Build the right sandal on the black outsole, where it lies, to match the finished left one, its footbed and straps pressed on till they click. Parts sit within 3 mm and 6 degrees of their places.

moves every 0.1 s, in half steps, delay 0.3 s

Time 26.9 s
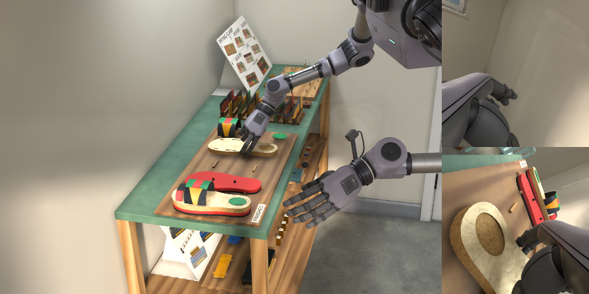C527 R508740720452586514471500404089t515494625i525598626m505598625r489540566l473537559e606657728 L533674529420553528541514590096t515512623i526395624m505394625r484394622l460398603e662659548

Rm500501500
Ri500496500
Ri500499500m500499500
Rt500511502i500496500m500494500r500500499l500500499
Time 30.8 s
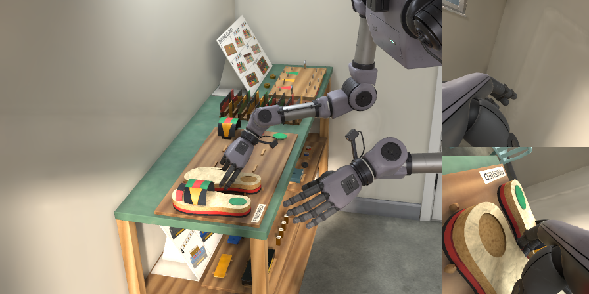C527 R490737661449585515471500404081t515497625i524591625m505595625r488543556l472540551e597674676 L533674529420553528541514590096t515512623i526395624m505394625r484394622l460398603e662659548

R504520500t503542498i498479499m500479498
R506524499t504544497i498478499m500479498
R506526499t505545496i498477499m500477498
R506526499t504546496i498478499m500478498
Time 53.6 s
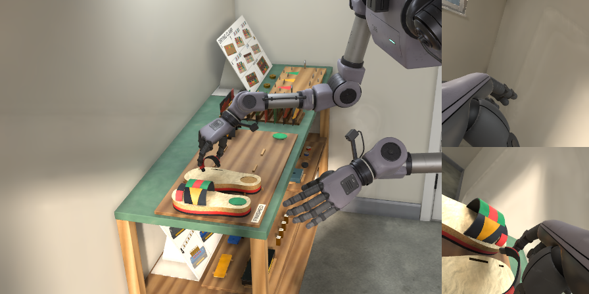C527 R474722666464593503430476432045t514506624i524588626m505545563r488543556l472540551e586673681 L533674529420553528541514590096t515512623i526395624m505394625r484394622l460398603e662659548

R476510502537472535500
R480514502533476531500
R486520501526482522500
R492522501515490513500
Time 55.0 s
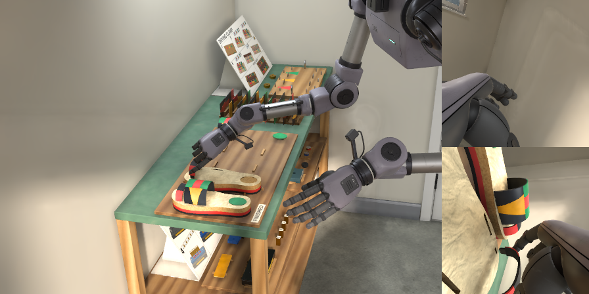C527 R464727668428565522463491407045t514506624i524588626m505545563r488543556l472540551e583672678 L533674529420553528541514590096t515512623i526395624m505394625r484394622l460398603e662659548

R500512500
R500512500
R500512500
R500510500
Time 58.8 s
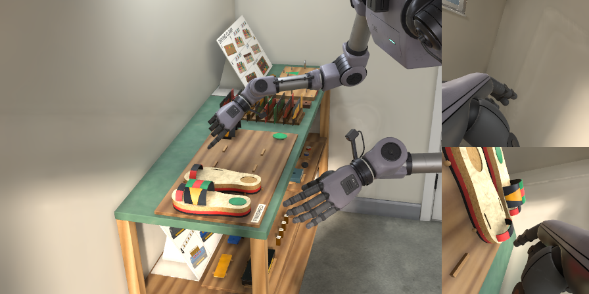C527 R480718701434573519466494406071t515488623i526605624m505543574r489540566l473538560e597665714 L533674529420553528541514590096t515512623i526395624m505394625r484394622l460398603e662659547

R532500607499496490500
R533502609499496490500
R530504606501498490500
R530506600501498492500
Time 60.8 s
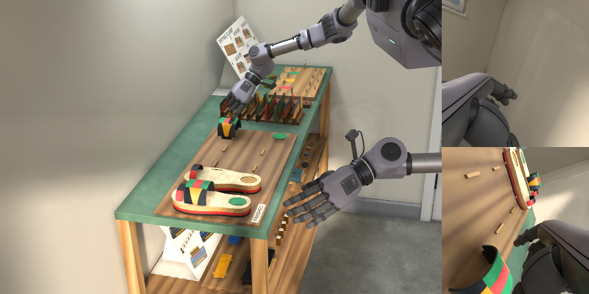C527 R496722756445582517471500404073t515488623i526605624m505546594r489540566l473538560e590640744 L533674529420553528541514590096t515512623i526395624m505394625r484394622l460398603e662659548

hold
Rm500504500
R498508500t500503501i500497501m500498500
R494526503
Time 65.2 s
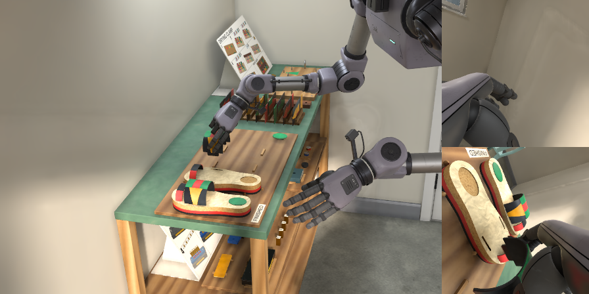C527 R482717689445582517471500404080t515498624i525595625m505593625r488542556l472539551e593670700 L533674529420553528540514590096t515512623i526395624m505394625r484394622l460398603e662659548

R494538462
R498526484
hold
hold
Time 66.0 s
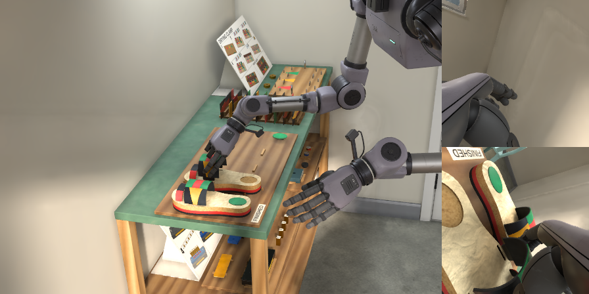C527 R478726664445582517471500404080t514498624i525595625m505593625r488542556l472539551e589673678 L533674529420553528541514590096t515512623i526395624m505394625r484394622l460398603e662659548

R498508502
R500510500
R500512500
R500512500
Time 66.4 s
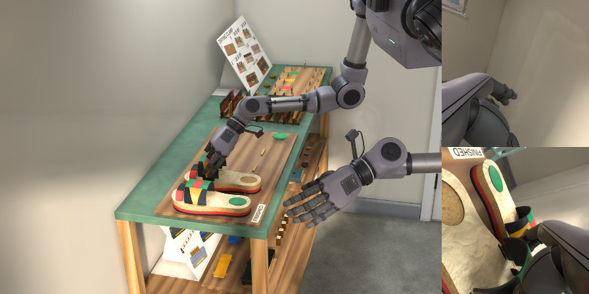C527 R478727664445582516471499404080t514498624i525595625m505593625r488542556l472539551e588673678 L533674529420553528541514590096t515512623i526395624m505394625r484394622l460398603e662659548

R500510500
R500512500t503518501r500501499l500501499
R500516500
R498494500
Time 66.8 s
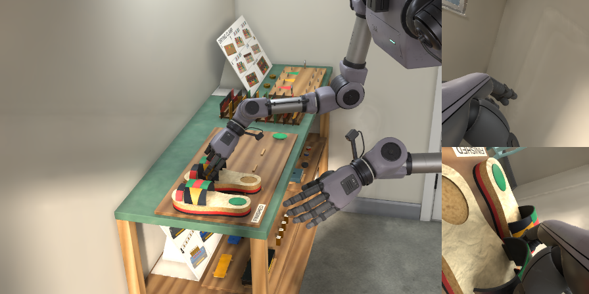C527 R478729664445582516471499404080t514498624i525595625m505593625r488542556l472539551e588673678 L533674529420553528541514590096t515512623i526395624m505394625r484394622l460398603e662659548

hold
hold
hold
Rt500518501
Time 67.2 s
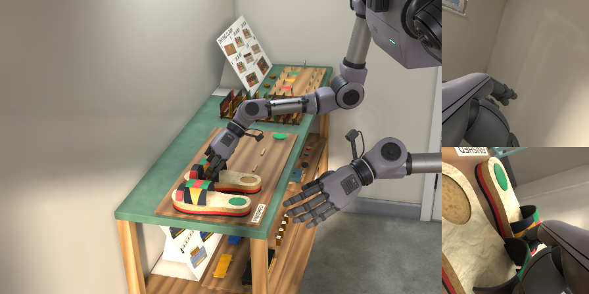C527 R478729664445582516471499404080t516498624i525595625m505593625r488543555l472540550e588673678 L533674529420553528541514590096t515512623i526395624m505394625r484394622l460398603e662659548

hold
R500496500
R502486500
R502480500
R502486500
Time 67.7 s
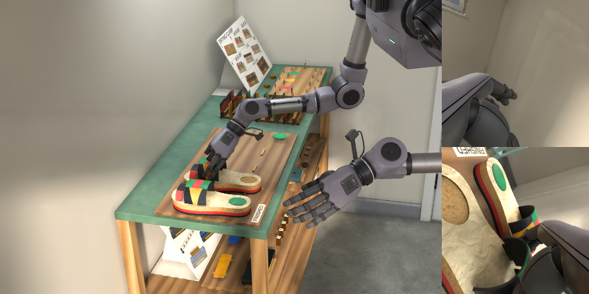C527 R478729664445582516471499404080t515498624i525595625m505593625r488543555l472540550e588673678 L533674529420553528541514590096t515512623i526395624m505394625r484394622l460398603e662659548

hold
hold
hold
R498502498
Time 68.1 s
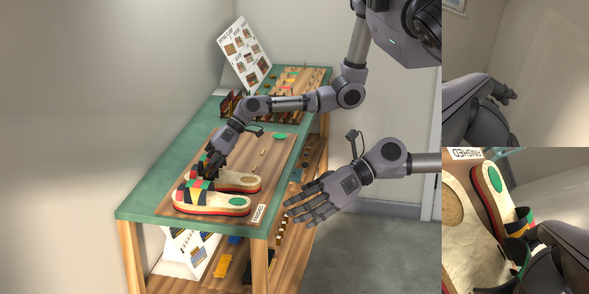C527 R478726664445582516471499404080t515498624i525595625m505593625r488543555l472540550e589673678 L533674529420553528541514590096t515512623i526395624m505394625r484394622l460398603e662659548

R498506498
R498508498
R500510500
R500510500
R500512500
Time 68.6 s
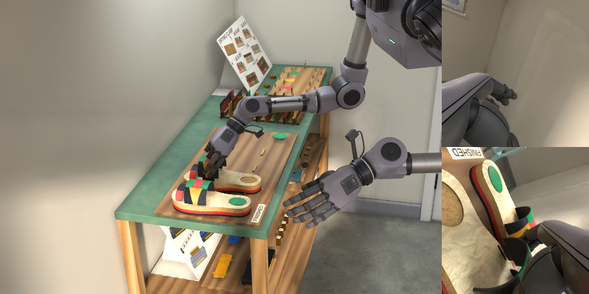C527 R478727664445582516471499404080t515498624i525595625m505593625r488543555l472540550e588673678 L533674529420553528541514590096t515512623i526395624m505394625r484394622l460398603e662659548

R500512500
R500510500
R500510500
R500512500
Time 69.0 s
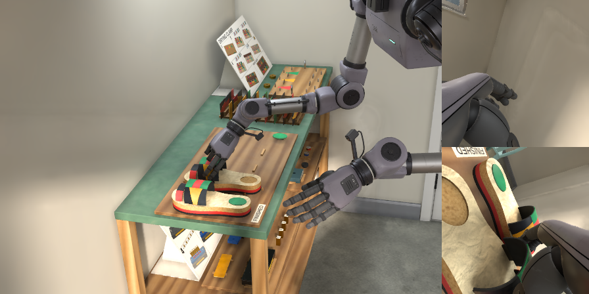C527 R478729664445582516471499404080t515498624i525595625m505593625r488543555l472540550e588673678 L533674529420553528541514590096t515512623i526395624m505394625r484394622l460398603e662659548

hold
R500506500
R500500500
hold
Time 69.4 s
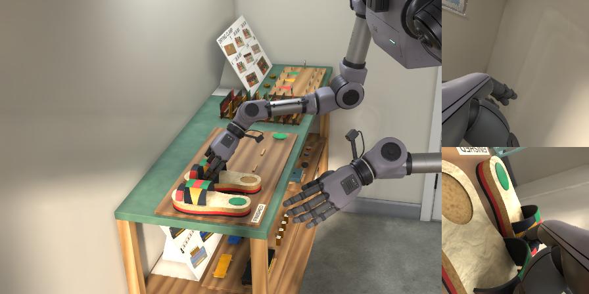C527 R478731664445582516471499404080t514498624i525595625m505593625r488543555l472540550e588673678 L533674529420553528541514590096t515512623i526395624m505394625r484394622l460398603e662659548

hold
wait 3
R500508500t503523501i499488501m500490499r500500501l500500501
R502514498t504536498i499481500m500484498r500499501
R504520498t504544495i498477500m500480497
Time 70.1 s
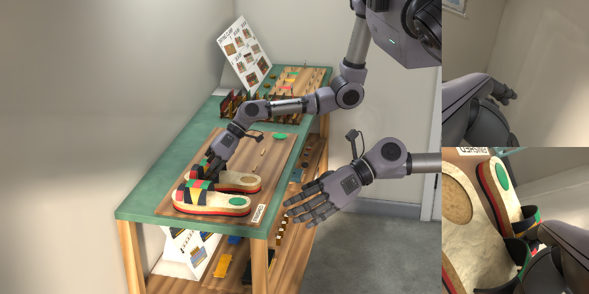C527 R478731664445582516471499404080t514498624i525595625m505593625r488543555l472540550e588673678 L533674529420553528541514590096t515512623i526395624m505394625r484394622l460398603e662659548

R506524497t505545495
R506524499t504545495i498478500m500480498
R506524499500498498500r500501500
hold
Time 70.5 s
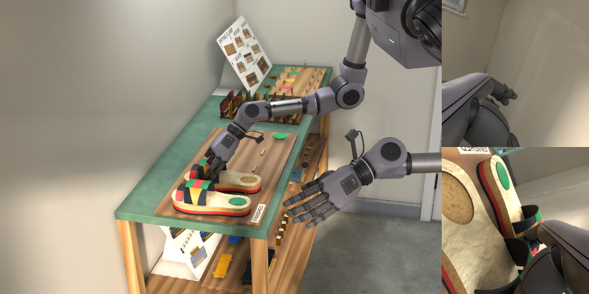C527 R478731664444581516470499404079t513498624i525593625m505592625r488542556l472540551e588673678 L533674529420553528541514590096t515512623i526395624m505394625r484394622l460398603e662659548

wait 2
R502512500500498498500t502523501i499489501m500490500
R500502500500498500500t501500500i500500501m500499500
R498500500t500499500i500501500m500501500
R498500500
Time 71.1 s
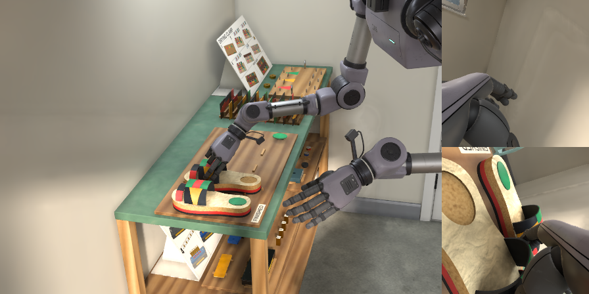C527 R478732664444581516470498405079t512498624i525593625m505592625r488543556l472540551e589673678 L533674529420553528541514590096t515512623i526395624m505394625r484394622l460398603e662659548

Rt500501500i500501500m500501500
R500498500t500500501i500501500m500501500
R504484500t500496500i500505500m500505500
R508466497t501493499i501506500m500510500r500498504l500498504
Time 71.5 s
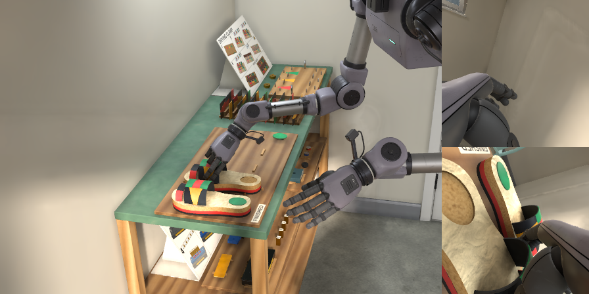C527 R478732664443581516471498404084t512495624i525595625m505593625r488543556l472540551e588673678 L533674529420553528541514590096t515512623i526395624m505394625r484394622l460398603e662659548

R512452497t502493498i501507499m500511500r500499505l500499504
R512446497t502496499i501505499r500499505l500499505
R512446497r500499505l500499504
R512454497t501500500r500499504l500499504
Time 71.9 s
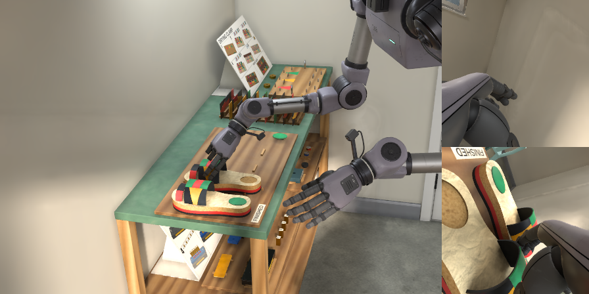C527 R479727664443581516471498404096t513490623i526601625m505601625r488542558l473539553e590673678 L533674529420553528541514590096t515512623i526395624m505394625r484394622l460398603e662659548

R506472497r500499503
R502490498r500499502
hold
hold
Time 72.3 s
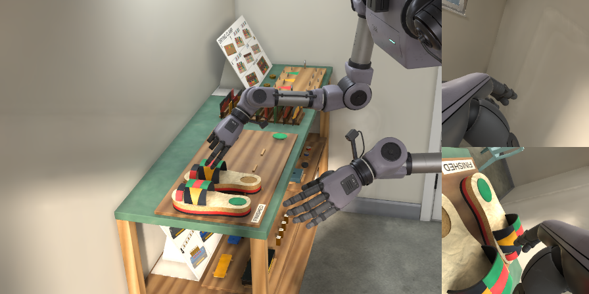C527 R482716663443581516471498404096t514488623i526605624m505606625r489541565l473538559e593674678 L533674529420553528541514590096t515512623i526395624m505394625r484394622l460398603e662659548

hold
Rm500497501
Rm500477498
Rm500450480
Rm500445456
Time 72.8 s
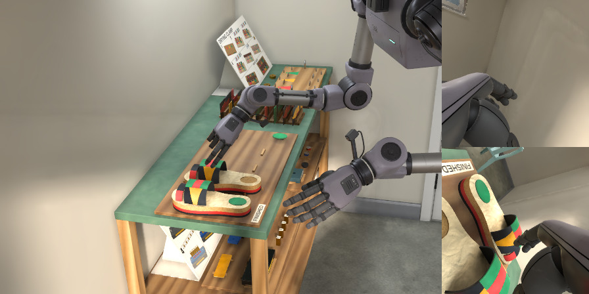C527 R482716663443581516471498404096t515488623i526605624m505606625r489540566l473538559e594674677 L533674529420553528541514590096t515512623i526395624m505394625r484394622l460398603e662659548

Rm500467457
Rm500488474
hold
Rm500499495
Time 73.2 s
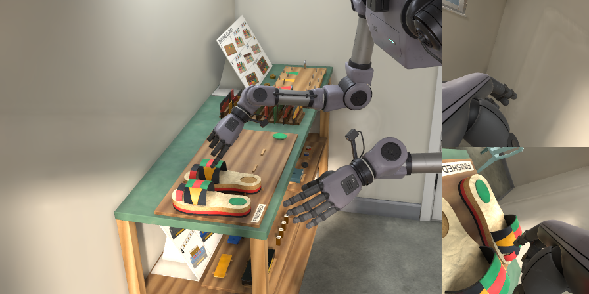C527 R482716663443581516471498404077t515488623i526605624m505555604r489540566l473538559e594674677 L533674529420553528541514590096t515512623i526395624m505394625r484394622l460398603e662659548

hold
hold
hold
hold
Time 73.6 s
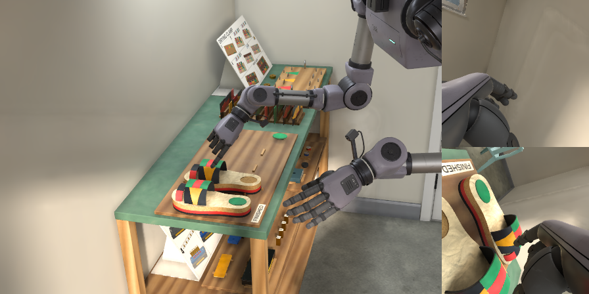C527 R482716663443581516471498404071t515488623i526605624m505543577r489540566l473538559e594674677 L533674529420553528541514590096t515512623i526395624m505394625r484394622l460398603e662659548

hold
R520500520498496498500t500510502i499493501
R542500540495492494500t500513502i499489501
R564502564493490493500t500514500i499488501
R573502573491490491500t500512494i499490498
R578504579491492489500t500511489i499490493
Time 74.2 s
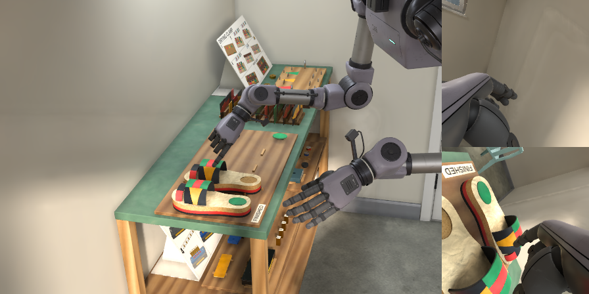C527 R483716664444581515472498404068t515490623i526603625m505544574r489540566l473538559e595674679 L533674529420553528541514590096t515512623i526395624m505394625r484394622l460398603e662659548

R578508583491494489500t500505493i499491491
R576510583491498491500t501504493i500496493
R575512585493500491500i500496493
R573512585493500491500t501507499i500494500m500500499r500500499l500500499
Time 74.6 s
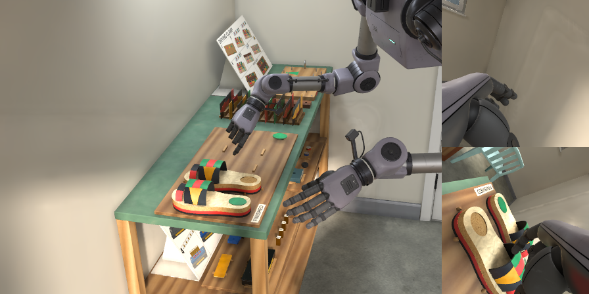C527 R500717680449586506478494403039t515510617i524585621m505544574r489540566l473538559e606670703 L533674529420553528541514590096t515512623i526395624m505394625r484394622l460398603e662659547

R569516588493502491500t500501499i500499499m500500499r500500501l500499500
R567518594495506490500t500503499i500497499r500501500
R563522594497508492500t500508498i499492496m500500497r500501498l500500498
R557524591497508492500t499498499i500502498m500500501r500500499l500501500
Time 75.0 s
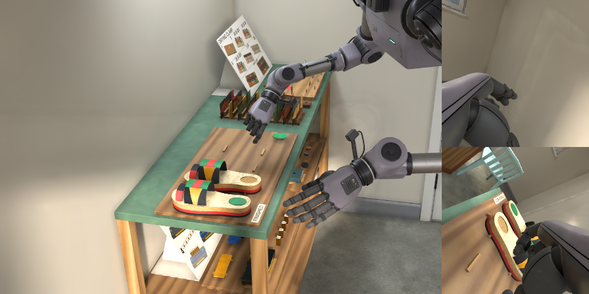C527 R513719695454589502478491403033t516514612i524579614m505544574r489540566l473538559e615654729 L533674529420553528541514590096t515512623i526395624m505394625r484394622l460398603e662659547

R555530595499508492500i500504499r500499501l500500501
R547534594501510492500t500494500
R543540594501512492500
R537542589501514494500
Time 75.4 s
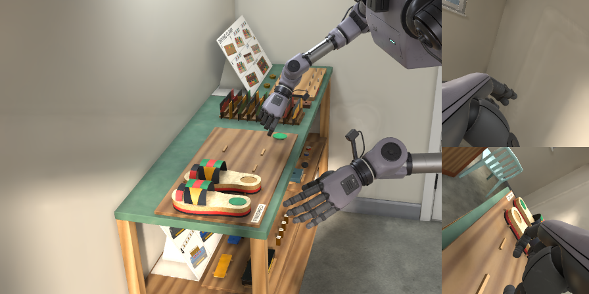C527 R528724717460592502472490405028t515517611i524576612m505544573r489540565l473538558e616633748 L533674529420553528541514590096t515512623i526395624m505394625r484394622l460398603e662659547

R528542580503512494500
R518540559504510496500
R507534533504506498500
R504522516
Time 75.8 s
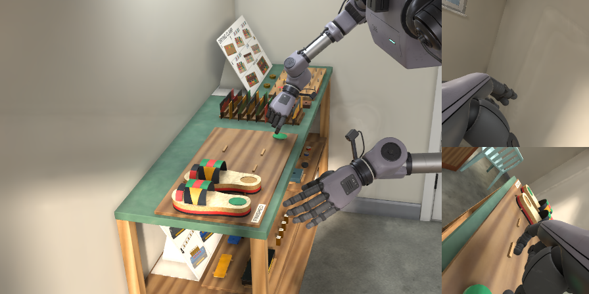C527 R536731734464593506464492407033t516513611i524579612m505544574r489540566l473537560e613626753 L533674529420553528541514590096t515512623i526395624m505394625r484394622l460398603e662659548

hold
hold
hold
R498510500500500498500t500501500
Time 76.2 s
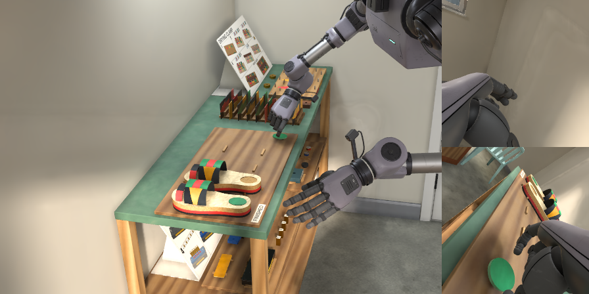C527 R538738743466594510459495409033t516513611i524579612m505544574r489540566l473537560e613632750 L533674529420553528541514590096t515512623i526395624m505394625r484394622l460398603e662659548

R496520502t500501499i500499499
R496522500
R498518500
R498510502t500500499
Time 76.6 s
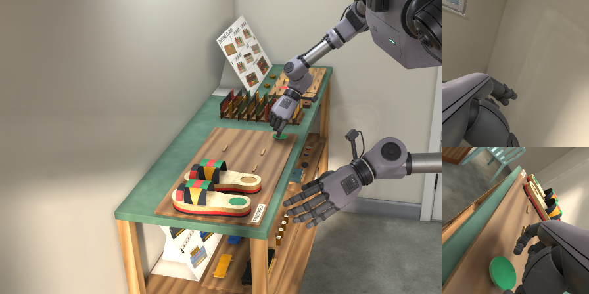C527 R538739743467594510459495409033t516513611i524579612m505544574r489540566l473537560e613633749 L533674529420553528541514590096t515512623i526395624m505394625r484394622l460398603e662659548

hold
hold
hold
Rt500502499i500499499
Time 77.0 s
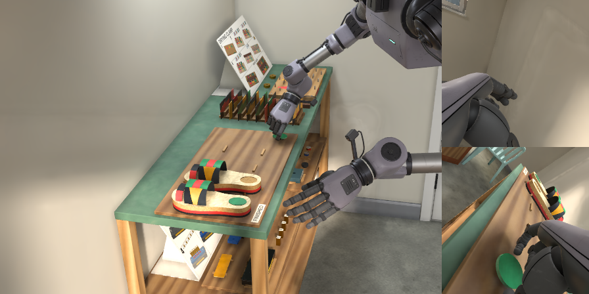C527 R538743743467594510459495409031t516514610i524578611m505544574r489540566l473537560e612637746 L533674529420553528541514590096t515512623i526395624m505394625r484394622l460398603e662659548

Rt500505499i500495499
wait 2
Rt500505500i500496500
Ri500494500
hold
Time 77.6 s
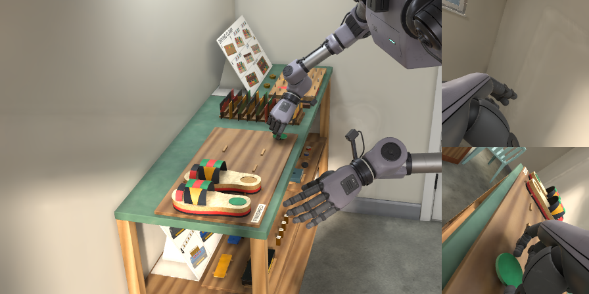C527 R537742744467594510459495409025t516519609i523574610m505544574r489540566l473537560e612637746 L533674529420553528541514590096t515512623i526395624m505394625r484394622l460398603e662659548

Rt500500499i500498498
Rt501503498i500496497m500500498r500501498l500501498
Ri500497498m500500497r500500497l500500497
R500498498t501506499i500495499m500500497r500500497
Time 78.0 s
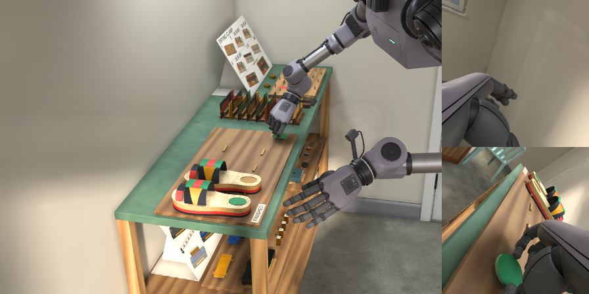C527 R537742744467594510459495409022t515521609i523571611m505544574r489540566l473537560e612637746 L533674529420553528541514590096t515512623i526395624m505394625r484394622l460398603e662659548

R500482498t500505499m500500497r500500497l500500498
R497464492500500498500t500503499i500497499m500500497r500500497l500500498
R487456469500500496500m500500497r500500497l500500498
R476462438497500494500m500500497r500501498l500501498
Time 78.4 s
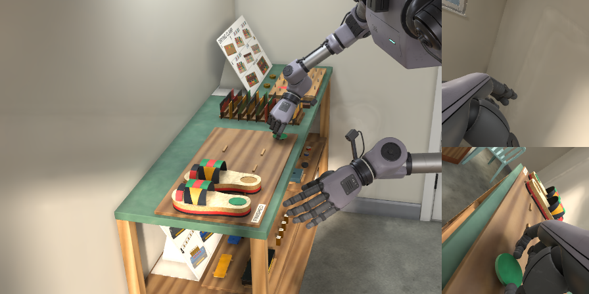C527 R537742743467594510459495409022t516520608i523571609m505544572r489540564l473537557e612637746 L533674529420553528541514590096t515512623i526395624m505394625r484394622l460398603e662659548

R467470411497500494500
R462476399497500494500
R460482393498500496500i500496499
R460486395500500496500t501504500m500500499r500501499l500501499
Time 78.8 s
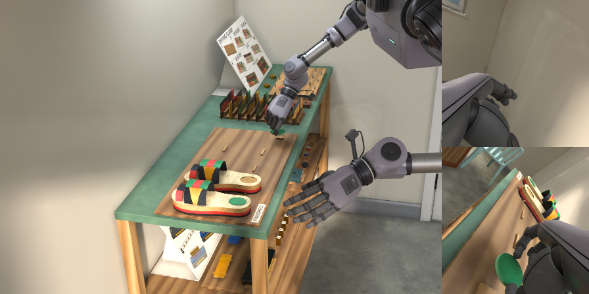C527 R534734735470595509459496409021t515521608i523571610m505544568r489541560l473538554e613631750 L533674529420553528541514590096t515512623i526395624m505394625r484394622l460398603e662659548

R457490392500500496500t501505499i500495498m500501498r500501498
R457492392500500496500t501504499l500501498
R460494393498500496500t501503499i500497499l500500499
R460496393497500494500m500500501r500500501l500499500
